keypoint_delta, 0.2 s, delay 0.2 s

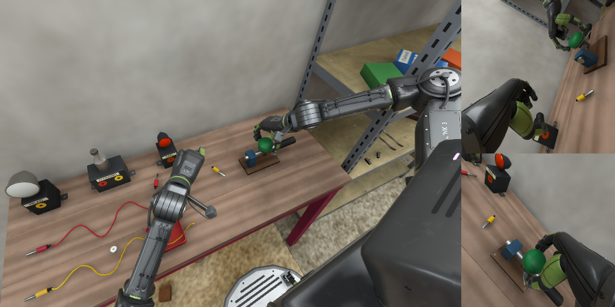R 144 633 539, 1 100 0, -68 1 73, 64, tips 15 8 124, 23 86 125, 7 86 125, -10 40 66, -22 39 60. L -105 609 429, -17 77 61, -42 51 -75, 16, tips 17 -25 107, 17 -69 108, 6 -43 75, -10 -40 66, -21 -39 59. Base. Camera 737, 2 79 61, 100 -2 0

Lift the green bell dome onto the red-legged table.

R499500501432500474566499526t500500500i500500500m500500500r500500500l500500500 L500500500t500500500i500499500m500500500r500500500l500500500 B500500500
